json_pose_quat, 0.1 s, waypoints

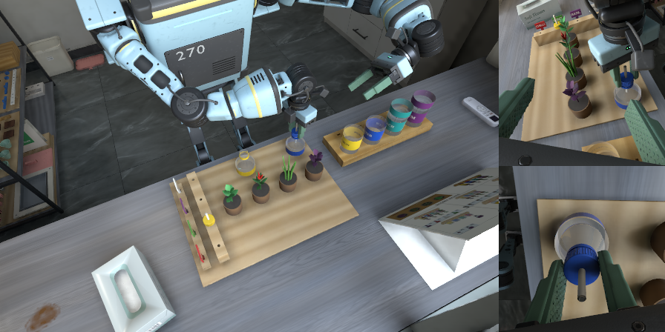R 394 178 101, 0 0 -100, 97 24 0, 32. L 472 325 271, 0 -89 -46, -86 24 -45, 90. Base. Camera 960 -186 841, -56 18 -81, 40 91 -7
{"right": {"position": [0.394, 0.178, 0.101], "rotation": [0.001, 0.615, 0.788, 0.001], "gripper": 0.032}, "left": {"position": [0.472, 0.325, 0.271], "rotation": [0.258, 0.425, -0.743, 0.449], "gripper": 0.090}, "base": [0.000, 0.000, 0.000]}

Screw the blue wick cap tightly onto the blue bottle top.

{"right": {"position": [0.395, 0.178, 0.099], "rotation": [0.001, 0.620, 0.785, -0.001], "gripper": 0.028}, "left": {"position": [0.472, 0.325, 0.272], "rotation": [0.260, 0.421, -0.744, 0.448]}}
